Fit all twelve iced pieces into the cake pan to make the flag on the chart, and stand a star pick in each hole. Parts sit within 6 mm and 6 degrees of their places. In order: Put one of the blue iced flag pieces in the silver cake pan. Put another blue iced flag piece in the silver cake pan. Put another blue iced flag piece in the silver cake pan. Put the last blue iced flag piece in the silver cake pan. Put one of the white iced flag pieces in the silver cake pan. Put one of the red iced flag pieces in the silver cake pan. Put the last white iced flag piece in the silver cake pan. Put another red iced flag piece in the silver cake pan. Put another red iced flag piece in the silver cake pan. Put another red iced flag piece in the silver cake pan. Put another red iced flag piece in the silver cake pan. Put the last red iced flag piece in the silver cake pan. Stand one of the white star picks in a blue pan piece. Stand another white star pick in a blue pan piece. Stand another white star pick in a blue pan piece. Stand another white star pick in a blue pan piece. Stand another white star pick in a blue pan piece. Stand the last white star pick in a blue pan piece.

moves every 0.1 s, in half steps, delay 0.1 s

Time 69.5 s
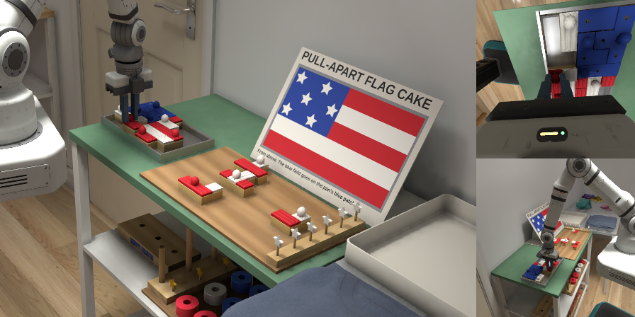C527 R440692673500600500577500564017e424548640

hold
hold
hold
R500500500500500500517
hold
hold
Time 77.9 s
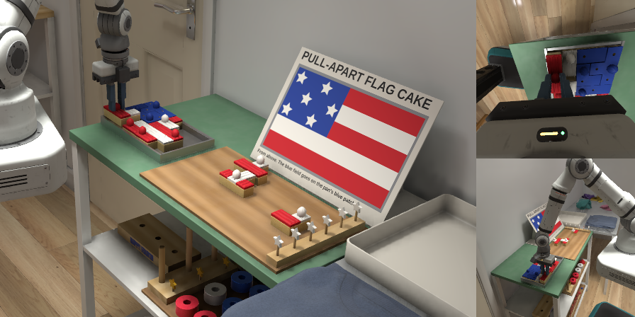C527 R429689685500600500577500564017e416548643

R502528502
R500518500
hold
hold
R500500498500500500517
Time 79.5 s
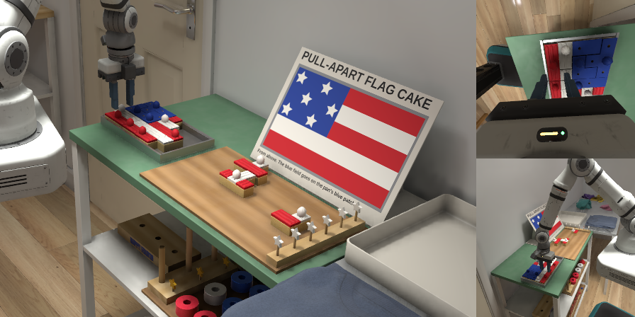C527 R440683679500600500577500564034e419544637

R598494436
R604498433
R604500433
R604500435
R602500435
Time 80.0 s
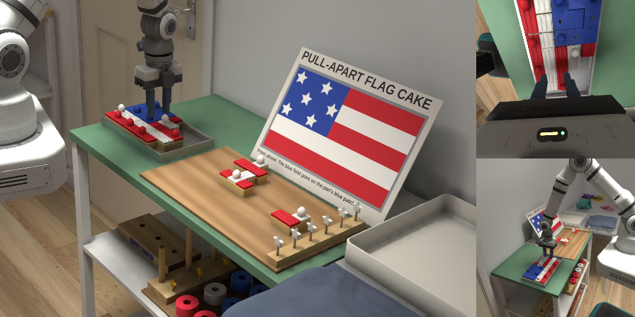C527 R464683664499600500577500564034e435543627

R602498433
R602500433
R602500435
R602500435
R604500433
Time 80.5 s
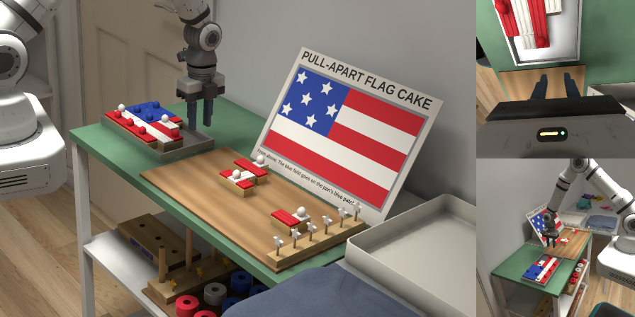C527 R491682647500600500577500564034e450546616

R602500433
R602500433
R596502438
R587506444
R567512458
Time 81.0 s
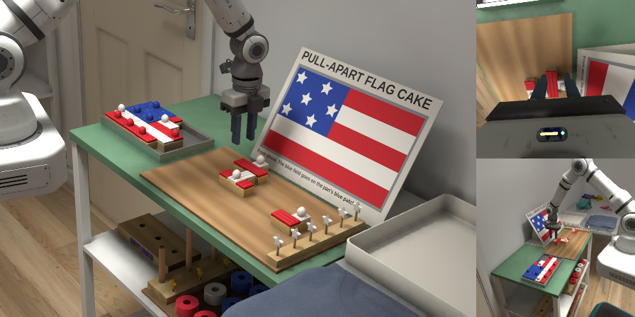C527 R516683631500600500577500564034e462553605

R544518473
R523516484
hold
hold
hold
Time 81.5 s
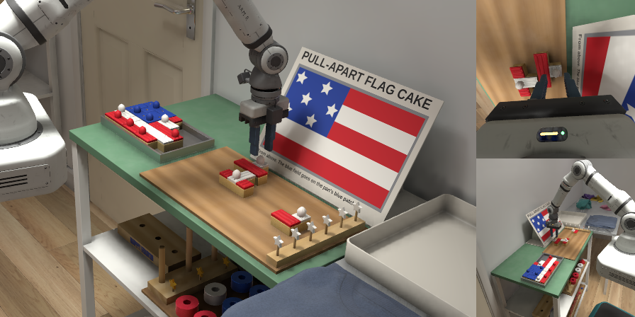C527 R523686627500600500577500564034e466557603

R500500500
R500504500
R500516500
R500530500
R502532500
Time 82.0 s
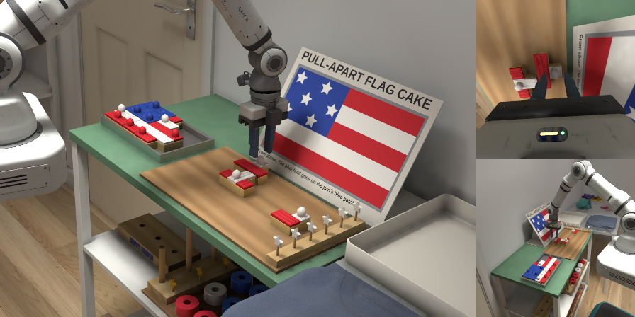C527 R523689627500600500577500564034e468559604

R500524500
R500512500
hold
hold
hold
R498500500500498500466
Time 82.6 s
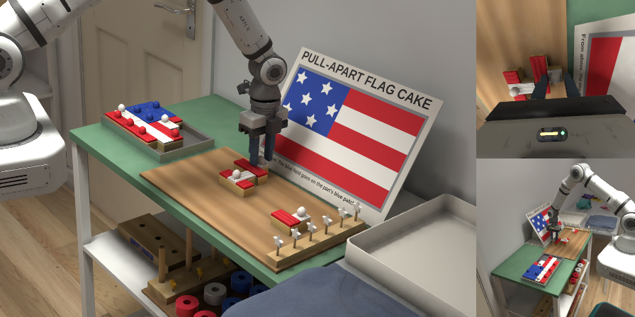C527 R523692627500600500577500564034e469561604

hold
hold
hold
hold
hold
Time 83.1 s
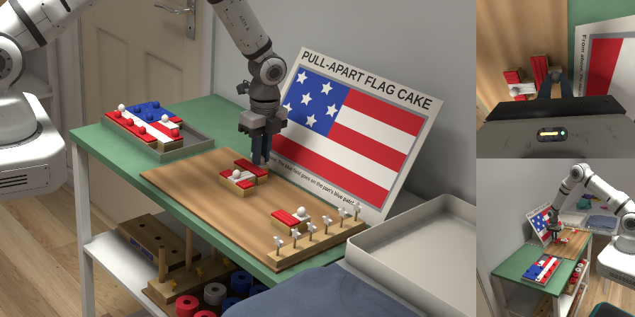C527 R523693627500600500577500564017e469561604

R500488500
R500470500
R500450500
R500434500
R492432507500516500500
R477444520500540500500
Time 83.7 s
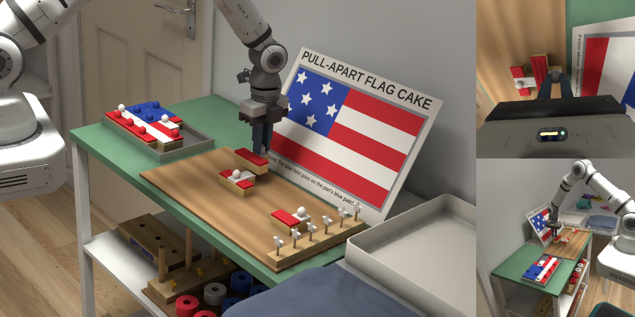C527 R523682627500600500577500564017e464553602

R462464533500564500500
R454480539500580502500
R451490541500588502500
R451496543500592500500
R449498545500592500500
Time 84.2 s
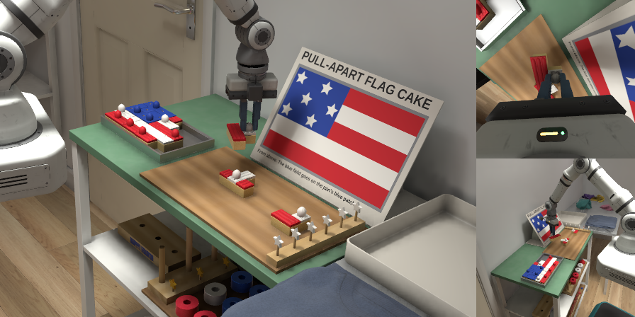C527 R512675636500600500600500504017e456547607

R449500545500592500500
R451500543500592500500
R451500543500592500500
R451498545500590500500
R449498545500590502500
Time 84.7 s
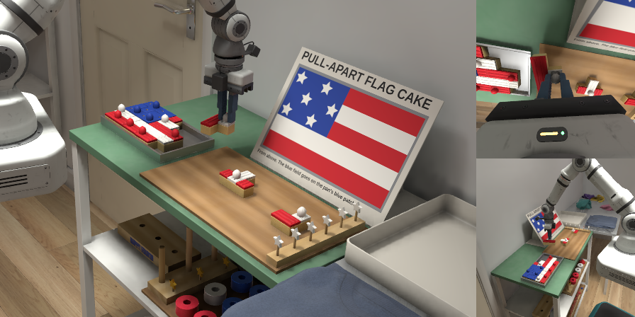C527 R499675647500600500571499430017e449544614

R449500545502592502500
R449500543502592500500
R451500543500592500500
R449500543500592500500
R451502545500592500500
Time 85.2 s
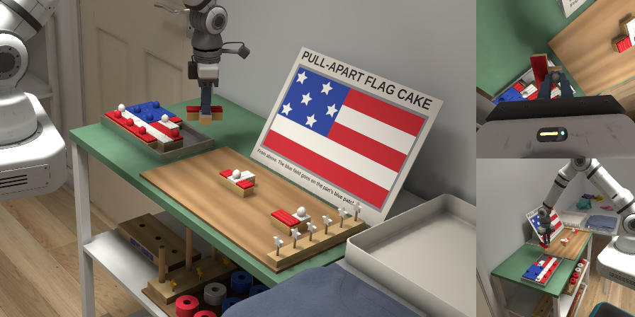C527 R486675659500600500497500400017e442543620

R451504545500592500500
R453508541500586500500
R458512537500574500500
R470516526502556500500
R483518515502534500500
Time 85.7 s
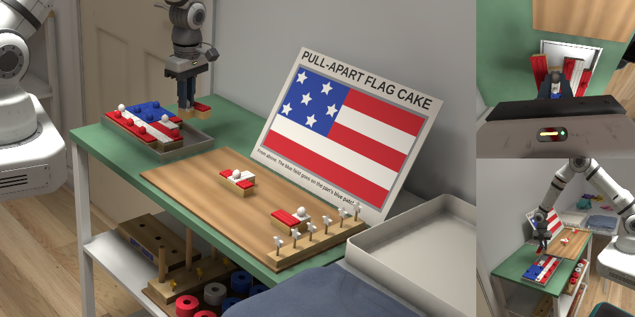C527 R474677669500600500430500428017e437544627

R492516507500516500500
hold
hold
hold
hold
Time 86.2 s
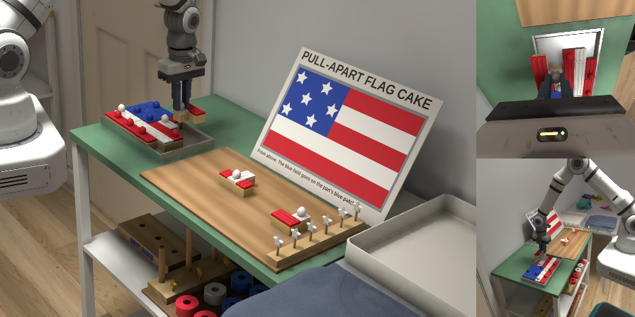C527 R472679671500600500423500436017e437546628

hold
R500516498
R500532498
R500538498
R500534500
R494530500
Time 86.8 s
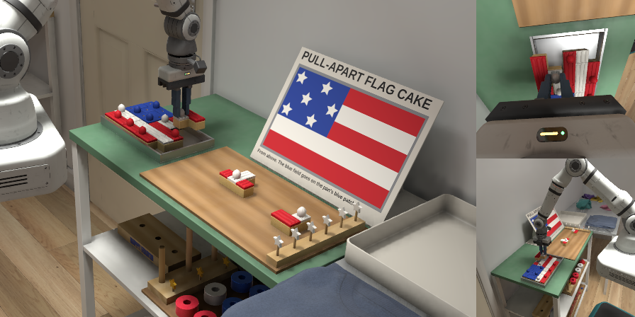C527 R472685671500600500423500436017e440550631

R490530501
R492530503
R498528500
R500518500
hold
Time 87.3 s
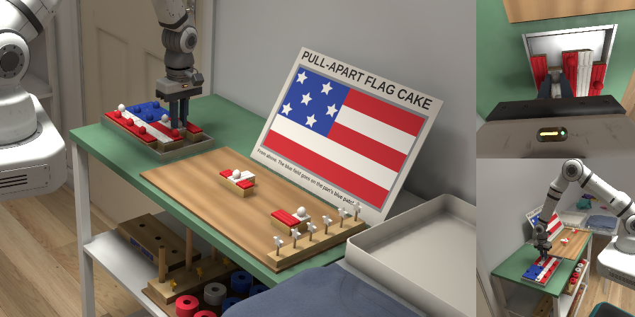C527 R471693671500600500423500436017e441554634

hold
hold
R500500500500500502517
hold
hold
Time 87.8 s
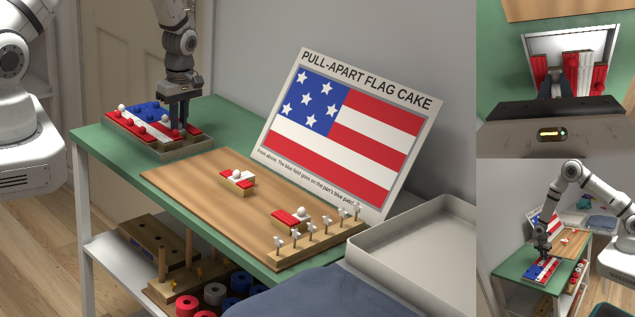C527 R471693671500600500423500436020e441554634

hold
hold
hold
R500496500
R500476500
R504454494
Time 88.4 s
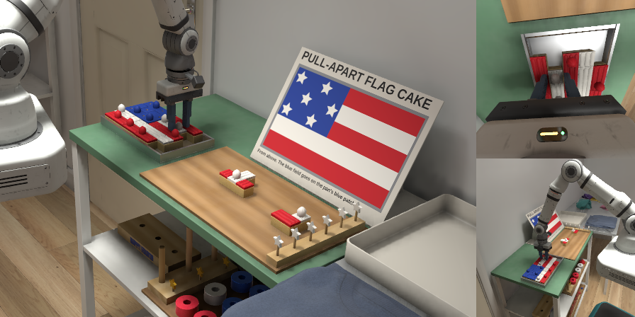C527 R471692671499600500423499436034e441553633

R516448471
R532458442
R549476415
R560488400
R561496392
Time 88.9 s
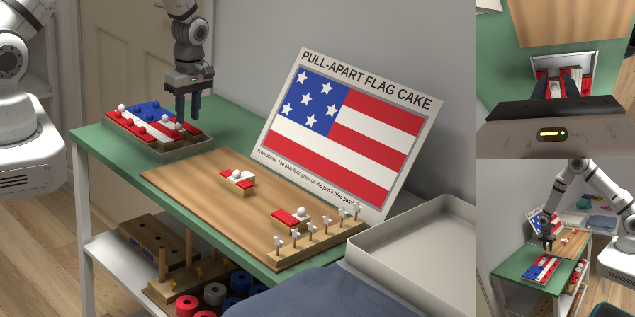C527 R481683655499600500423500436034e444545621

R561498392
R563500392
R563500390
R563500390
R561502392
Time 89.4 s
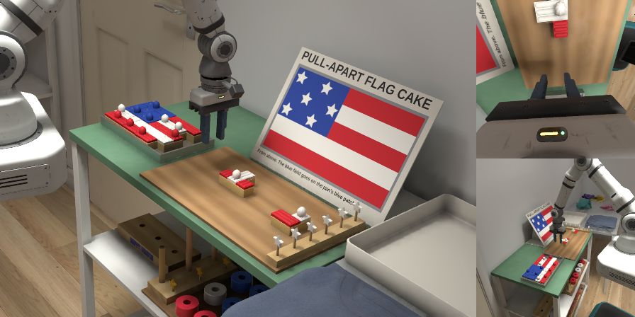C527 R497682627499600500423500436034e454544604

R556506402
R549510417
R534514442500498498500
R520516465
R509512483
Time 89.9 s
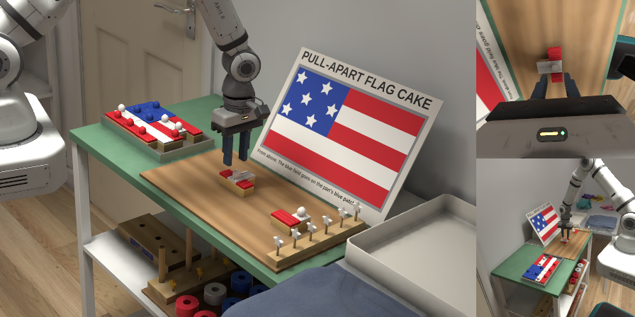C527 R508685608500600501424500436034e462547593

hold
hold
hold
hold
R500516500
R500532500
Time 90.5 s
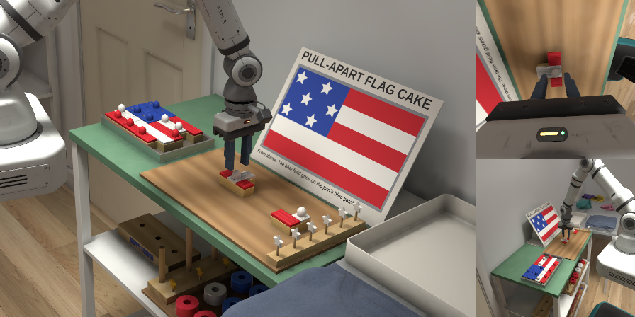C527 R509687607500600500424500436034e463548593

R500534500
R500524500
R498512500
hold
R500500500
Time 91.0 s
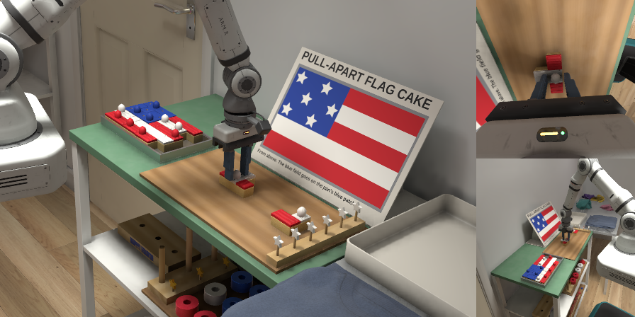C527 R509693607500600500424500436034e466552594

hold
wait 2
R500500500500502500466
hold
R500500500500500500500
hold
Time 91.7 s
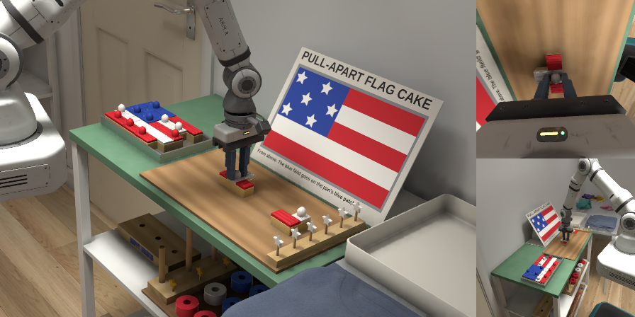C527 R509693607500600500423500436017e466552594

hold
hold
R500490500
R500470500
R498450500
R498434498
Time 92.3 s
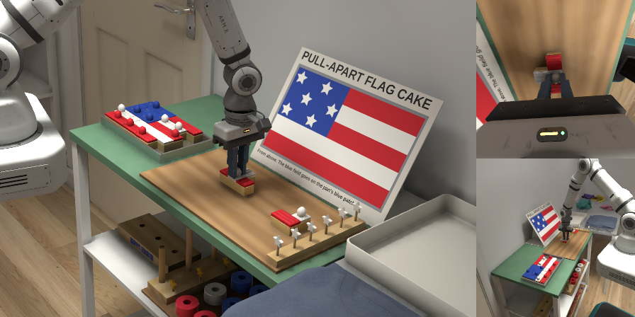C527 R509687607500600500423500436017e463548593

R489432519500484500500
R473440552500454500500
R457460583498428502500
R448480598500414502500
R447494604500410500500
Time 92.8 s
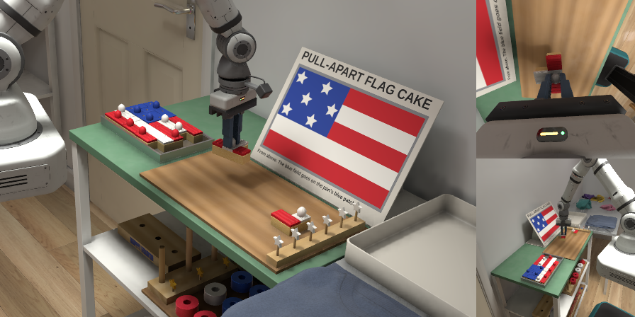C527 R502675619500600500451500413017e452540599

R445500604502410500500
R445500604502410500500
R446502602500408502500
R448506598500414502500
R453510587500424500500
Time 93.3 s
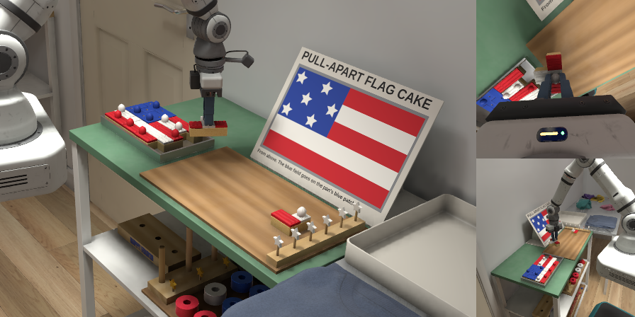C527 R488675646500600499531499405017e444541614

R464516566502442500500
R479522541502462500500
R489520521502480502500
R497510508
R500502500500500500500
